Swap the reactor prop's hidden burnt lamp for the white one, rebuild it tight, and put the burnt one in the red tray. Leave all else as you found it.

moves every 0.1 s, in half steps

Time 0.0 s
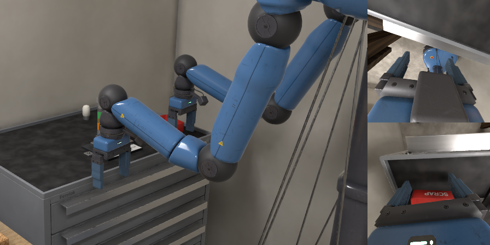C521 R512677694500600500444500417094e582637660 L466677601500600500556500583094e534642566

hold
R500494500 L500494500
R500480500e500482500 L500480500e500482500
R500464500e500464500 L500464500e500464500
R502456499e500456500 L500454500e500456500
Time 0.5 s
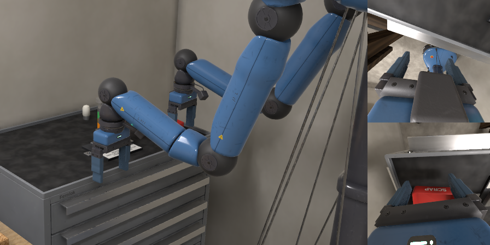C521 R512672694500600500444500417094e582633660 L466672601500600500556500583094e534639566

R502458499e500458500 L502458499e500458500
R502466499e502462499 L502468499e502462499
R500482500e502478499 L500484500e502478499
L500496500
hold
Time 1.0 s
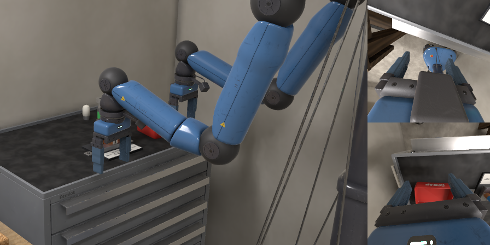C521 R513666694500600500444500417094e582626660 L466666600500600500556500583094e534631565

hold
hold
R516496496501500502500
R533492492504500505500
R553486489505500509500
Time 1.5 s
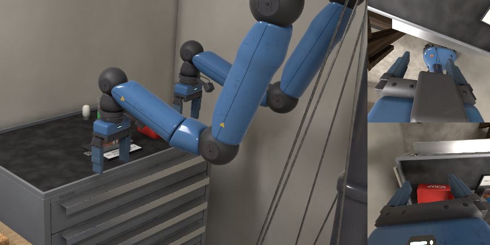C521 R516665693498600501444500417094e586628659 L466666601500600500556500583094e534631566

R569482485506500511500
R578482481507500512500
R583482482507500512500
R581482483506500511500
R571484484505500509500
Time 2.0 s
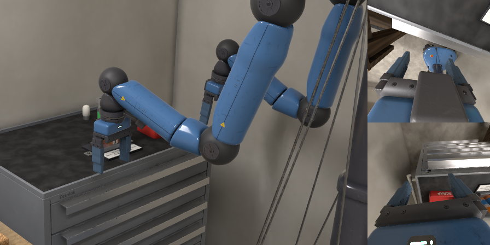C521 R539659688486599508444499417094e608634648 L466665601500600500556500583094e534631566

R553488489504500505500
R535492491503500503500
R518496496
hold
hold
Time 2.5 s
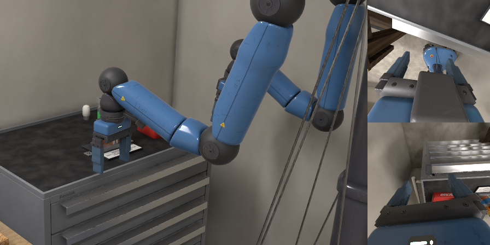C521 R545658687484598510444499417094e616635643 L466666601500600500556500583094e534631566

R500500500500500500500
B500500501
B502500509
B505499523
B509499540
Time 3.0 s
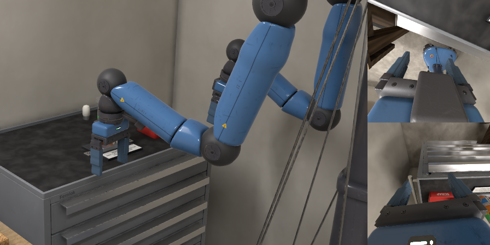C521 R540658685483598509448499415094e614635644 L465665595500600500552500585094e534631564

B513499553
B515500562
B516500566
B515499566
B513499560
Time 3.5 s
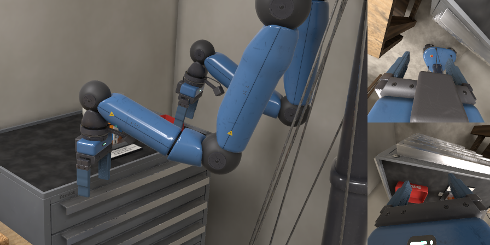C521 R510658672482598505470499405094e594635650 L459666566500600500530500595094e534631553

B511500551
B509500538
R502498500 B505499522
hold
hold
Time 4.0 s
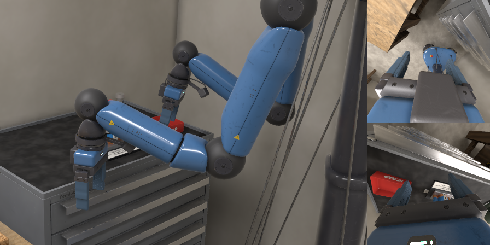C521 R500658664481598503479499402094e583635651 L460666554500600500521500598094e536631547

hold
hold
hold
hold
hold
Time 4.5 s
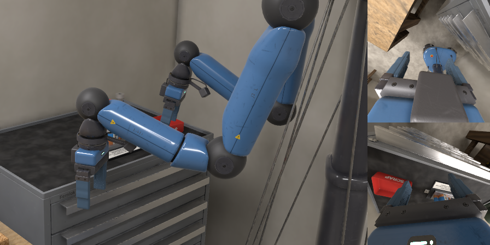C521 R501658664481598503479499402094e583635651 L460665554500600500521500598094e536631547

hold
hold
hold
E494500
E473500
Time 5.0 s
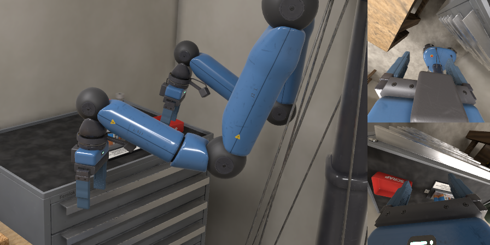C521 R501658664481598503479499402094e583635651 L460665554500600500521500598094e536631547

E443500
E414500
E401500
E408500
E435500
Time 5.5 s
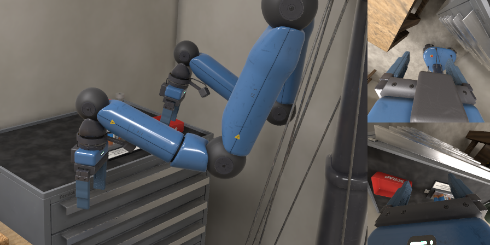C521 R501658664481598503479499402094e583635651 L460666554500600500521500598094e536631547

hold
hold
hold
hold
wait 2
L499492514501516502460
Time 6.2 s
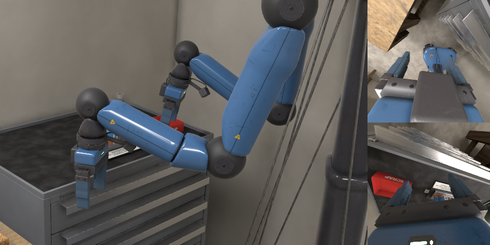C521 R501658664481598503479499402094e583635651 L460666554500600500521500598094e536631547

L495486532500534504460
L491478553499552507460
L491470569499568510460
L490466577499576510463
L489466579499580510500
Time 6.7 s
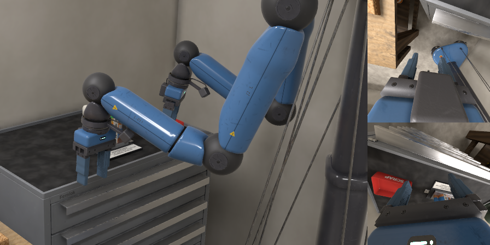C521 R501658664481598503479499402094e583635651 L458659569493600501567504574054e534630552

L489466582499582510500
L489466582497582511500
L489464582497582511500
L489464582494582510500
L489464582494584510500
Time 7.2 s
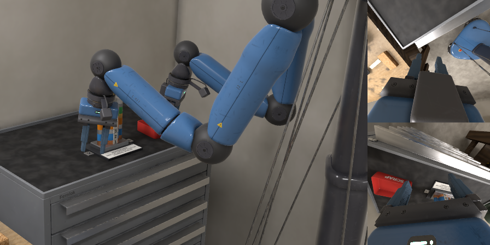C521 R501658664481598503479499402094e583635651 L455649592486599506599514504038e528627560

L491466583493582508500
L491466583493582508500
L490466581491582509500
L491466583491582508500
L492466585490582506500
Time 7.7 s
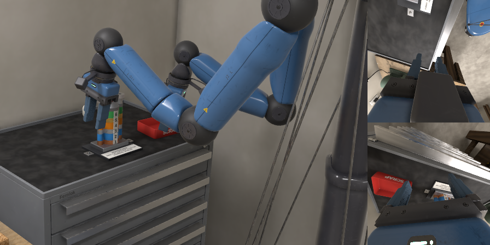C521 R501658664481598503479499402094e583635651 L452640615484598510571518432038e520621571

L493468586489582504500
L494470588488582502500
L496472592486580496500
L497476593483578491500
L499482592484572488500
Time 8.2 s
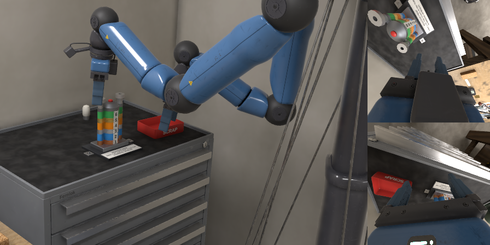C521 R501658664481598503479499402094e583635651 L451633640493600505502506400038e510605589

L500490587486562487500
L501496571493544492500
L501498547499526498500
L501500522501512502500
hold
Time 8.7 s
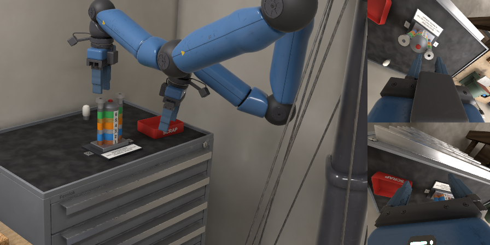C521 R501658664481598503479499402094e583635651 L451631657500600499467500406038e506589601

hold
hold
hold
hold
L501500502
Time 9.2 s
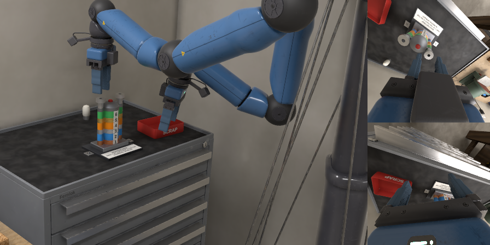C521 R501658664481598503479499402094e583635651 L451631656500600500466500406038e506590601

hold
hold
hold
L499516498
L499530498
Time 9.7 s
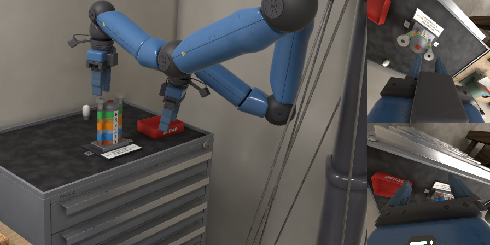C521 R501658664481598503479499402094e583635651 L451634656500600500466500406038e506590601

L500536500
L500532500
L500520500
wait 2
L502498499500500500479
hold
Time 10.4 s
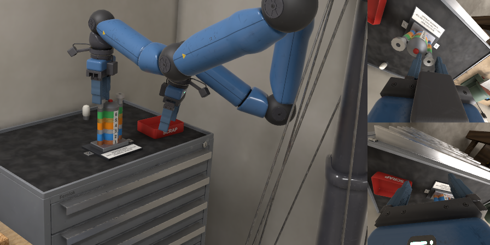C521 R501658664481598503479499402094e583635651 L451639656500600500466500406038e507591600

hold
hold
hold
hold
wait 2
L501500502502484499500
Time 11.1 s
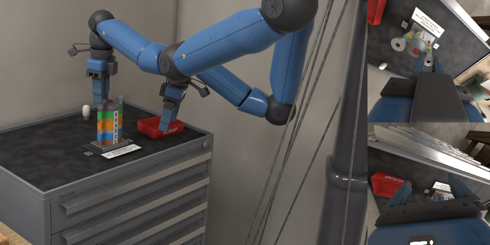C521 R501658664481598503479499402094e583635651 L451639656500600500467500406025e507591600

L501500502502464499500
L501500502500444500500
L501500502500426500500
L500500500500406500500
L500500500500390500500
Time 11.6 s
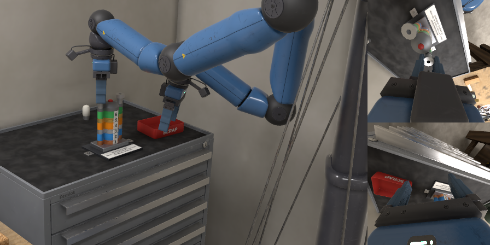C521 R501658664481598503479499402094e583635651 L451639656500600500515500401025e506591600

L500500500500382500500
L500500500500382500500
L500500500500382500500
L500500500500382500500
L500500500500382500500
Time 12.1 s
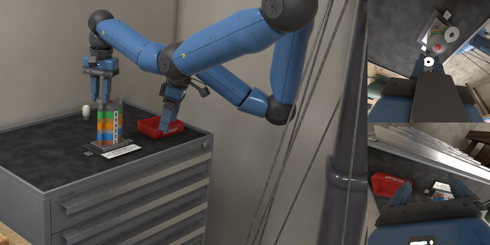C521 R501658664481598503479499402094e583635651 L451639656500600500598500480025e506591600

L500500500500382500500
L502500499500380500500
L502500499500382500500
L503500501500382500500
L503500501500382500500
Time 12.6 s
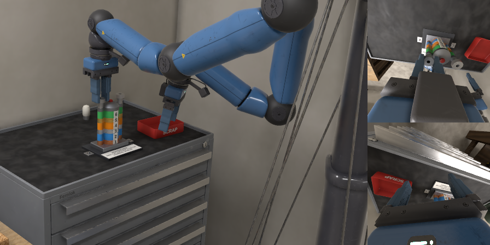C521 R501658664481598503479499402094e583635651 L450639656500600500561500580025e506591600

L503500501500380500500
L503500501500382500500
L503500501500382500500
L503500501500382500500
L503500501500382500500
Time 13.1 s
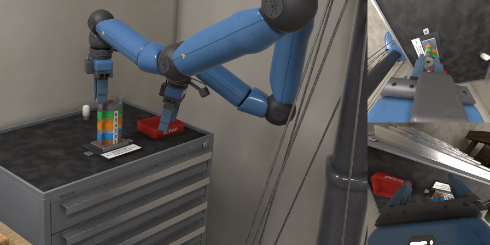C521 R501658664481598503479499402094e583635651 L450639656500600500464500593025e506591600

L503500501500382500500
L501500502500382500500
L501500502500382500500
L501500502500382500500
L501500502500388500512
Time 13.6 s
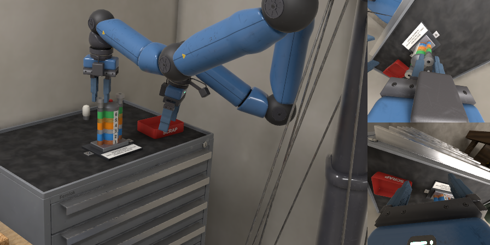C521 R501658664481598503479499402094e583635651 L450639656500600500400500497025e506591600

L501500502500426500500
L501500502500478500500
L501500502500542500500
L500498500500592500500
L500498500500614500500
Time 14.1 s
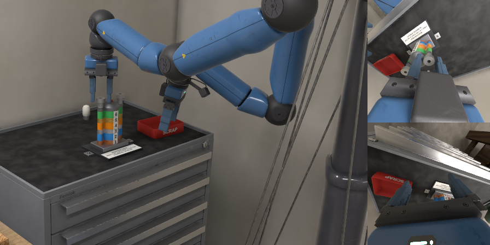C521 R501658664481598503479499402094e583635651 L451639657500600500400500500037e507591600

L501500497500618500500
L501500497500618500500
L500500500500620500500
L500498500500618500500
L500500500500618500500
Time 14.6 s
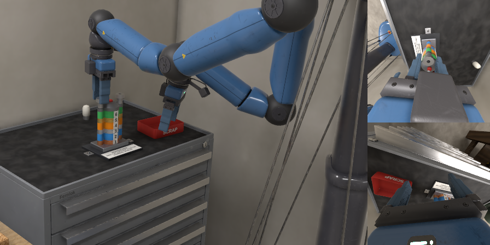C521 R501658664481598503479499402094e583635651 L451639656500600500456500590037e507591600

L500500500500620500500
L500500500500618500500
L500500500500618500500
L502500499500618500500
L502498499500618500500
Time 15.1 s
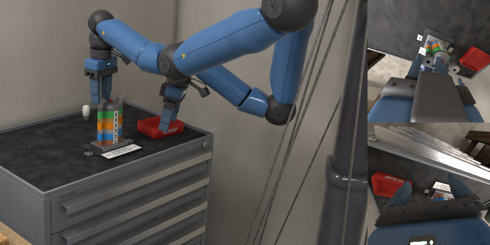C521 R501658664481598503479499402094e583635651 L451639656500600500562500578037e506591600

L500500500500618500500
L500500500500618500500
L500500500500618500500
L500498500500618500500
L500498500500618500500
